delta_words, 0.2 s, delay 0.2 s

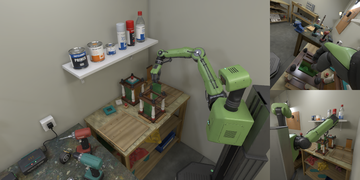R 142 747 1149, 6 99 -14, -68 -7 -73, 7, tips 15 36 124, 24 57 125, 6 57 126, -10 37 59. Base. Camera 1067, -3 58 81, 100 5 0

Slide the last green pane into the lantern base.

R right 1 down 43 tipaway 0 close 7t502520493i498490496m500490495r500500500 B500500500
